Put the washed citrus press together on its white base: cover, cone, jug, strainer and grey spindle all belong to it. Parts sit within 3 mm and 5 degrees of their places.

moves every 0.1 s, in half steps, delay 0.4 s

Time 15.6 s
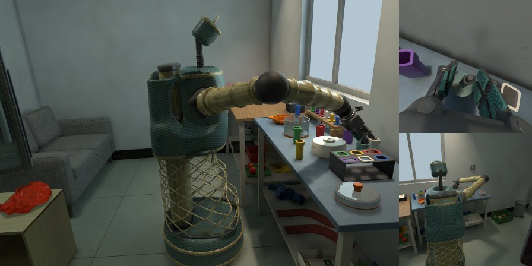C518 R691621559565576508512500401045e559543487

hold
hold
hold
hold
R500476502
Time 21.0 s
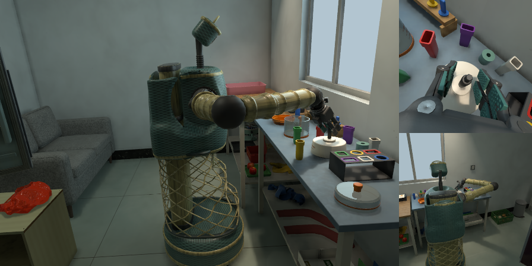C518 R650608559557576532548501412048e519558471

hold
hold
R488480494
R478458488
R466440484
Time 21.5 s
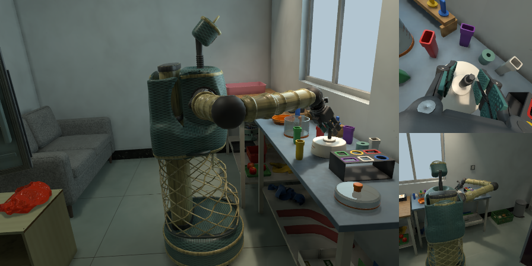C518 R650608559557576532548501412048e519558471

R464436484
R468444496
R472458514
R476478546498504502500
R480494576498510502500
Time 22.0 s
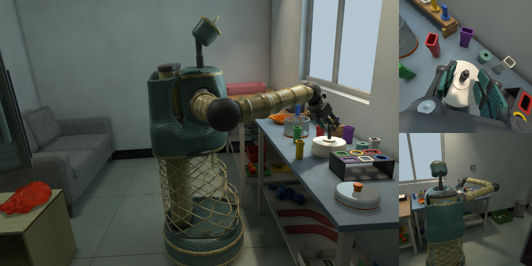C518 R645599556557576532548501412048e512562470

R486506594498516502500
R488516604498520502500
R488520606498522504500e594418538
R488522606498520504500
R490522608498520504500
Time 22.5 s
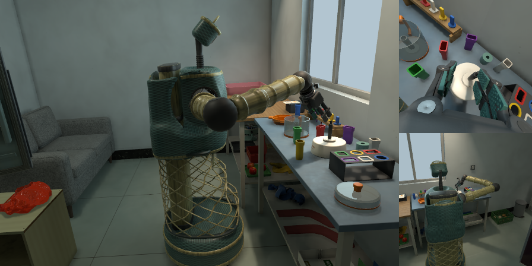C518 R638592567558576528543500410048e517554471

R490520608500520504500
R490518604500520502500
R490518592500516502500
R492514574500510502500e582458570
R494510558500506502500
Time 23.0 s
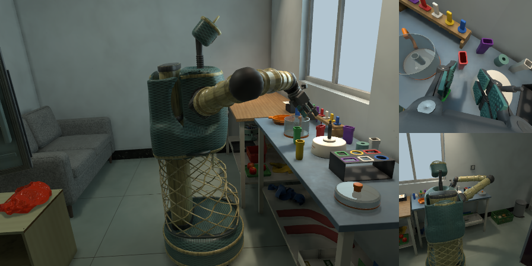C518 R636597595560579515525500403048e546530486

R496508536
R498504520
hold
hold
hold
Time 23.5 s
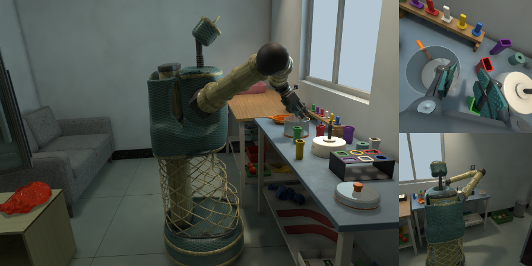C518 R634601616559580508514500401048e566518502

hold
hold
hold
R502500500500500500488
R514508502
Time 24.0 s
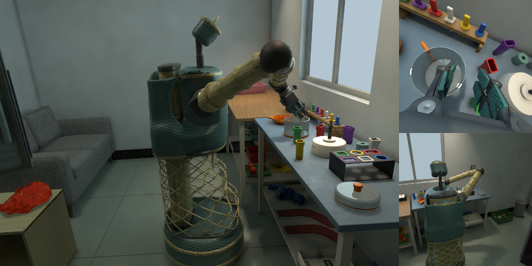C518 R634602618559580509514500401048e567518503

R526516504
R526528504
R516538502
R506546500
R502548502
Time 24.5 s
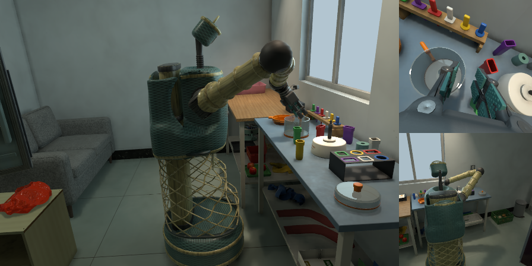C518 R636603618559580509514500401036e569519504

R500542502
R500530502
R498514500
R498504500
hold
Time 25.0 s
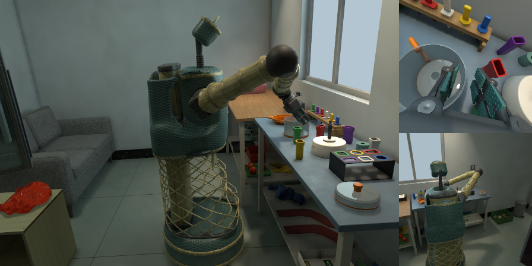C518 R639613618559580509514500401036e574523505

hold
R500500502500500500464
hold
hold
hold
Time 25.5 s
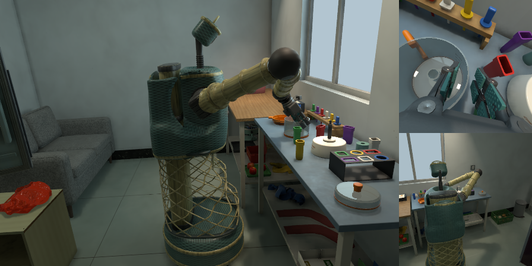C518 R639617618559580509514500401036e576525505

hold
hold
hold
hold
R500478500
R500452498
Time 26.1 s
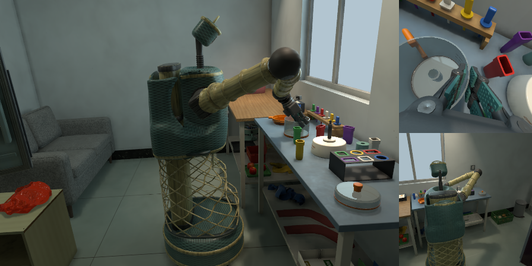C518 R639617618559580508514500401009e576525506

R498426490e458474482
R498410480500502500500e446474476
R500404464500508500500
R500408452500514500500
R500416438500520498500
R500426428500522498500
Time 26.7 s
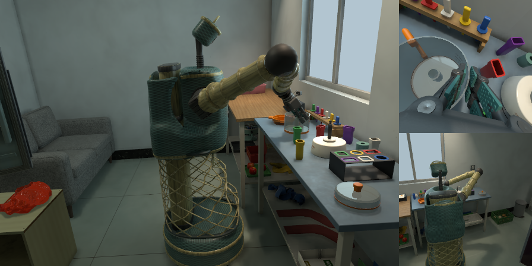C518 R639606617559580508514500401009e568520503

R498436416500522500500
R498444408500524500500
R500452404500524500500
R500460402498524500500e442532460
R498464398498524500500
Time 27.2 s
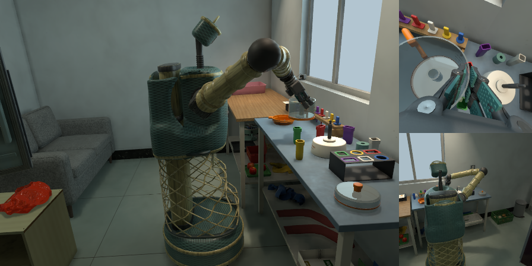C518 R638583601560580499500499400009e549517494

R498468398498524500500
R498468398498524500500
R498470400498522500500
R498478406500516500500
R500492416500512500500
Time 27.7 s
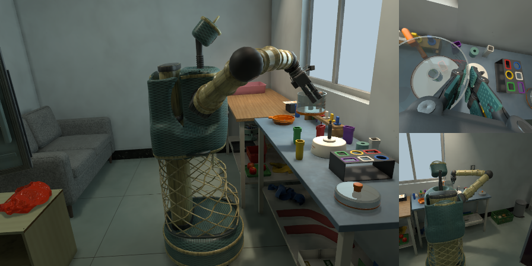C518 R637572575558580486479499402009e533525484

R500508436
R500522462
R500520482
R500510496
R500504502
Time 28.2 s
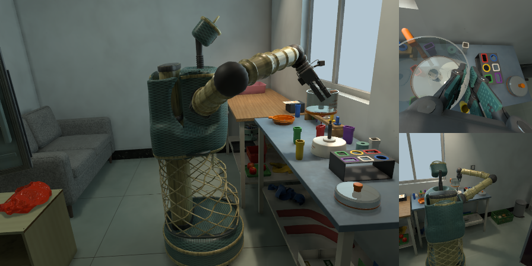C518 R637567550555580478465498406009e521536477

hold
hold
hold
hold
R512500496
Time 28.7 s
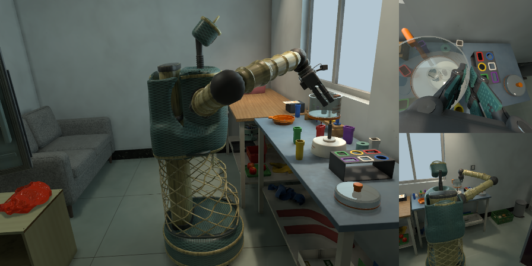C518 R637571546555580477465498407009e520539476

R526502490
R532504488
R530508490
R520510494
R510512498
R502520502
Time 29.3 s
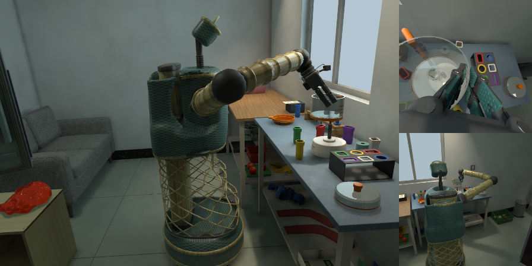C518 R641572544555580477464498407009e522538476

R500530502
R500534502
R500532502
R498528502
R498522502
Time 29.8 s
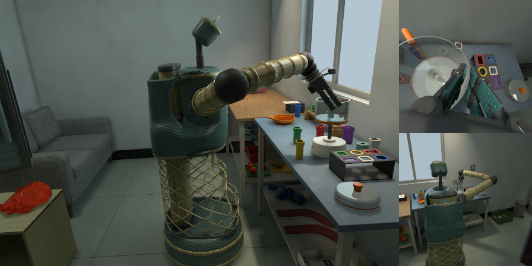C518 R644576544555580477465498407009e523538476

R498512502
hold
hold
hold
R500498500
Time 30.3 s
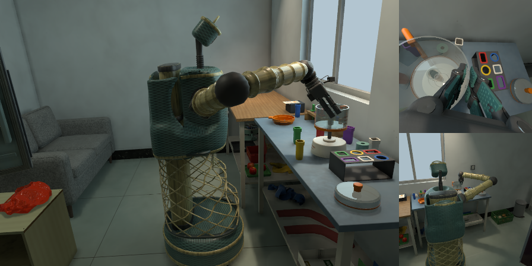C518 R644584544555580477465497407009e524541476

hold
hold
hold
R500514502e504510498
R500530502e506516498
R500546500e502518496
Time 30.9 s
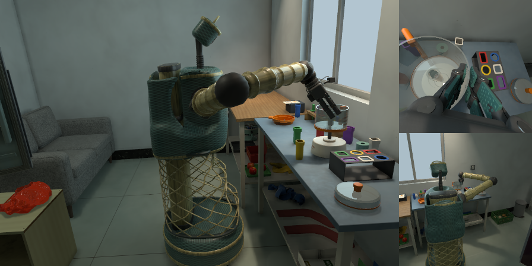C518 R644584543555580477465498406009e523541475

R498552500e504520498
R498546502500500500500
R498538502
R498528502
R498520502
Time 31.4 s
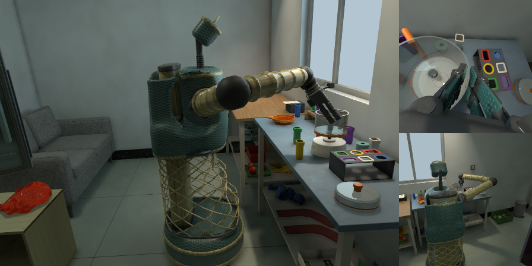C518 R644593543555580477464498407009e524544475

R500510502
hold
hold
R500500500500500500534
hold
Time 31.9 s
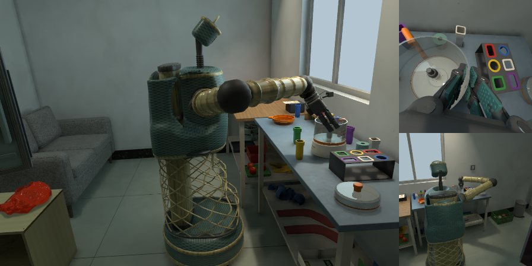C518 R644600543555580477464497407009e525546474

hold
hold
hold
hold
hold
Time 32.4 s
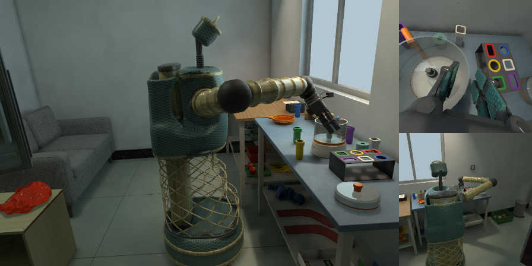C518 R644600543555580477464497407044e525546474

hold
R500476502
R500452502
R498436510
R498434522
R500444550500498500500
R500460576500496500500
R498480598500490500500
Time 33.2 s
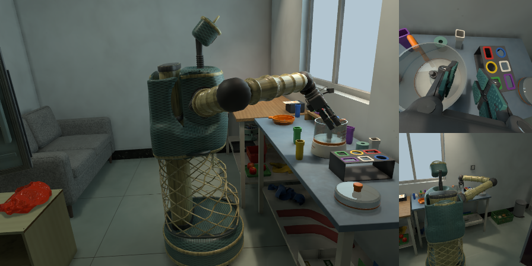C518 R644594543555580477464497407044e525545474

R496498606500486500500e556452534
R496510606500482498500
R498518608500478498500
R498520610502474498500
R496522610502474500500
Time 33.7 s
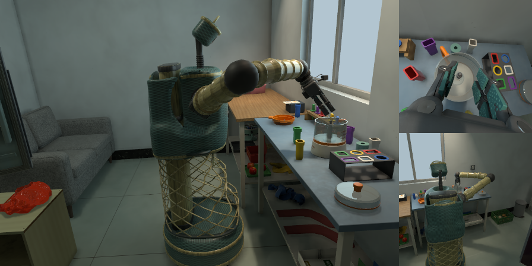C518 R644583564557580480471497404044e535529482

R496522610502474500500
R498522610502474498500
R498524610502474498500e568482548
R498522608502474498500e568488550
R498522608502474500500
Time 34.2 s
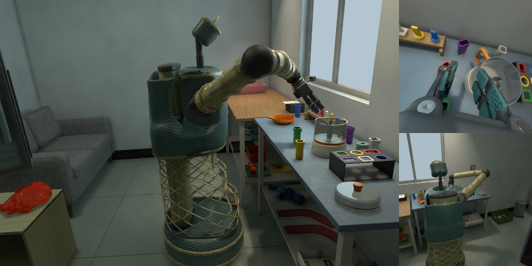C518 R643589593560579493492497400044e552519494

R496522610502474500500
R496522612502474498500
R498522610502472498500
R498524608504472500500
R498522608504474498500e564506564
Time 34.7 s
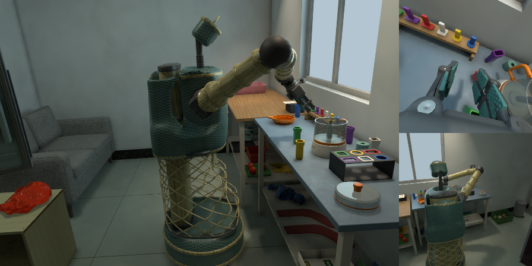C518 R643595622561579507514498401044e571513509

R496522610502474498500e566508570
R498522610502474498500
R498522608502478500500
R498526606502482500500
R498530598502486498500
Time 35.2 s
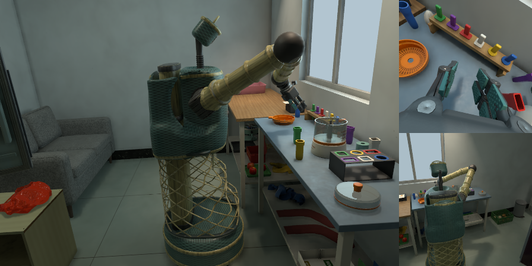C518 R642601652558578523537499407044e589512528

R498536586502490498500
R500538562502494500500
R500538538
R502528518
R500518506
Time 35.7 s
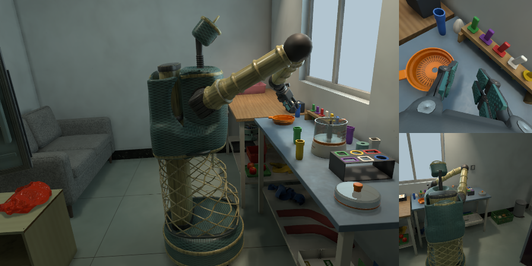C518 R642608678555578531551499414044e604514550

hold
hold
hold
hold
hold
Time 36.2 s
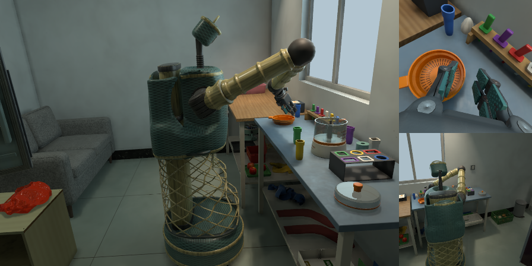C518 R642615684554578533552500414044e609518556

R512516508500500500494
R522536514
R520554510
R510558504
R502552500
R500540500
R498522502
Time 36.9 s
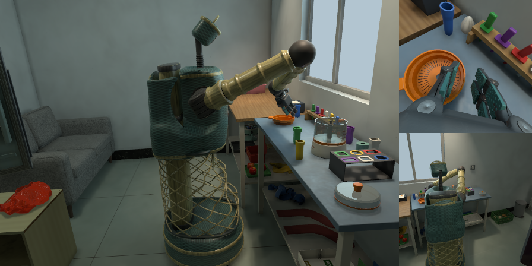C518 R645620686554578533552500414038e612523559

R498506502
hold
hold
R500500500500500500462
hold
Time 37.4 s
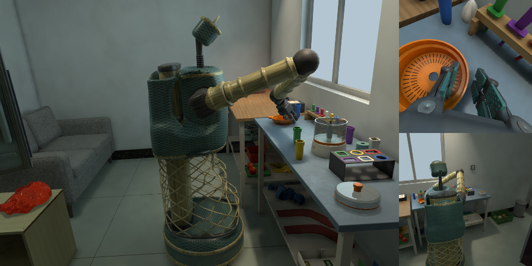C518 R646630686554578533552500414038e616530560

hold
hold
hold
hold
R500478498
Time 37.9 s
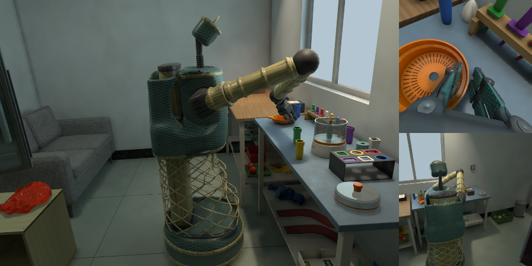C518 R646630686554578533552500414012e616530560

R500454490
R498436468
R498430444500504500500
R500434422500508500500e448464420
R500444408500512500500e444474412
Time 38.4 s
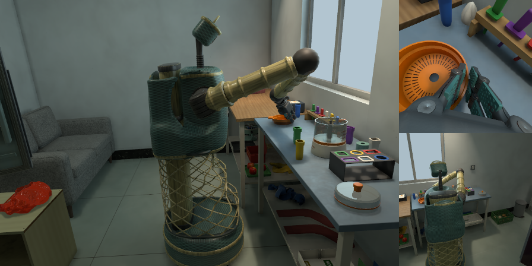C518 R646627685554578533552500414011e615529560

R502456402500518500500e442478414
R500464400500520500500
R500468398500522500500
R500470394500524502500
R500472394500526502500
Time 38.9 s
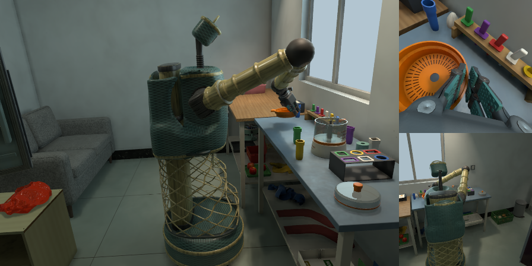C518 R645610664557577528544500410011e599517538

R500472394500526500500
R500472396498524500500
R502472394498524500500
R500472396500524500500e430514432
R500474394500524500500e428520432
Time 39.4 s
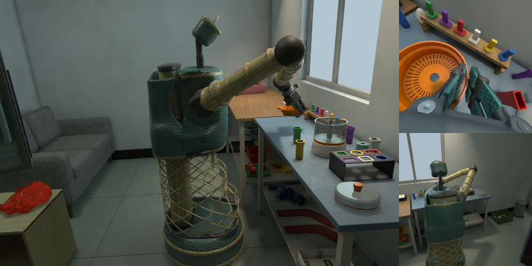C518 R645602636561577516524501403011e582515517

R500472394500524500500e428520438
R500472396500524500500e428520442
R500472394500526500500e428524446
R500470392498526500500e430528450
R500472394498524502500
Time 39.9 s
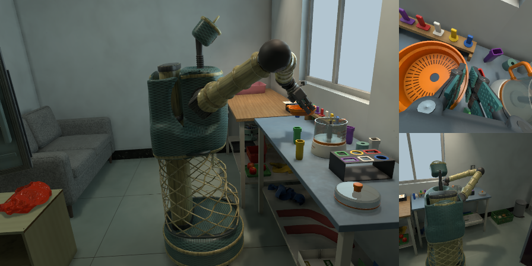C518 R644595608564577503504501400011e562519499

R502472396500524502500
R502472396500524500500
R500472394498524500500
R500472394498522500500
R500472396500518500500
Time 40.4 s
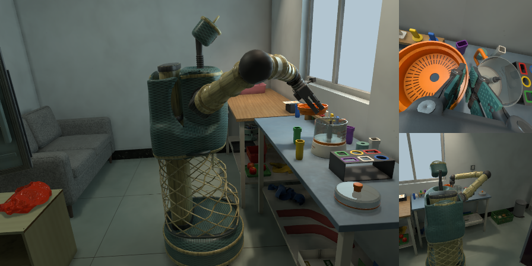C518 R644587579562578490482501402011e542527486

R500482400500512500500
R500492410498508500500
R502508434
R502520458
R500522480
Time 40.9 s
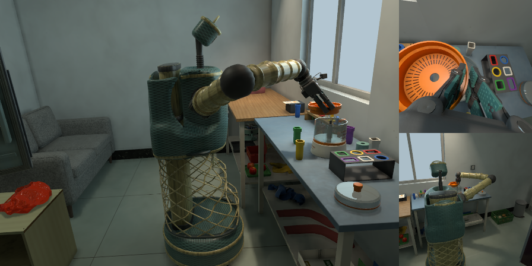C518 R643580552560578480466502406011e525538477

R500514492
R498504498
hold
R500498504
hold
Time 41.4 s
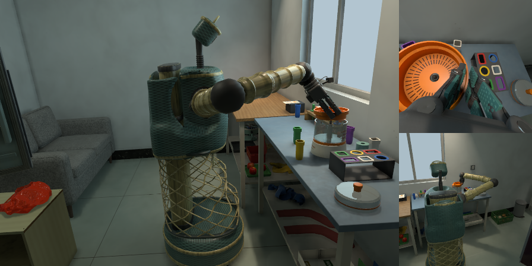C518 R643584541559577478465501407011e519546473

hold
R500498500502500498500
hold
hold
hold
